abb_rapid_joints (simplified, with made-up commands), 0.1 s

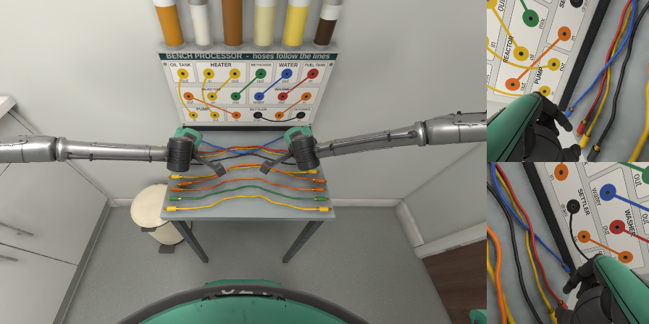R joints 90 37 -125 103 18 -65 79, 530 -179 66, 23 -43 -87, 96 26 13, 10, tips 15 29 124, 15 64 126, 6 43 74, -10 40 66, -21 39 59. L joints 81 43 -113 105 15 -68 71, 521 181 66, 22 42 -88, -96 27 -11, 11, tips 15 -29 124, 15 -65 125, 6 -44 74, -10 -41 66, -21 -39 59. Torso joints 312. Base. Head 0 50. Camera 103 0 579, 60 0 -80, 0 -100 0
T_ROB_R: MoveAbsJ [90.5,37.0,-125.1,103.3,18.4,-65.3,79.4], v10, fine, tool0;
T_ROB_R: g_MoveTo 9.7;
T_ROB_R: Set_thumb [14.9,29.0,124.2];
T_ROB_R: Set_index [15.5,64.3,125.8];
T_ROB_R: Set_middle [6.2,43.0,74.2];
T_ROB_R: Set_ring [-10.0,40.5,66.3];
T_ROB_R: Set_little [-21.5,39.3,59.4];
T_ROB_L: MoveAbsJ [80.8,42.6,-113.0,105.4,14.6,-67.8,70.6], v10, fine, tool0;
T_ROB_L: g_MoveTo 10.7;
T_ROB_L: Set_thumb [15.1,-28.6,124.0];
T_ROB_L: Set_index [15.4,-64.6,125.2];
T_ROB_L: Set_middle [6.3,-44.0,74.1];
T_ROB_L: Set_ring [-10.0,-40.6,66.5];
T_ROB_L: Set_little [-21.4,-39.2,59.3];
Set_torso [312.1];
Set_base [0.0,0.0,0.0];
Set_head [0.1,50.0];

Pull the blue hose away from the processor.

T_ROB_R: MoveAbsJ [89.5,28.2,-125.8,93.9,17.7,-64.7,73.7], v400, fine, tool0;
T_ROB_R: Set_thumb [15.0,28.9,123.9];
T_ROB_R: Set_index [15.4,64.1,125.8];
T_ROB_R: Set_ring [-10.0,40.4,66.0];
T_ROB_R: Set_little [-21.3,39.4,59.4];
T_ROB_L: MoveAbsJ [82.5,38.9,-116.3,97.3,11.9,-63.1,64.9], v400, fine, tool0;
T_ROB_L: Set_thumb [15.2,-28.2,124.0];
T_ROB_L: Set_index [15.3,-64.5,125.2];
T_ROB_L: Set_middle [6.2,-44.1,74.3];
T_ROB_L: Set_ring [-10.0,-40.6,66.0];
T_ROB_L: Set_little [-21.0,-39.2,59.2];
Set_torso [311.2];
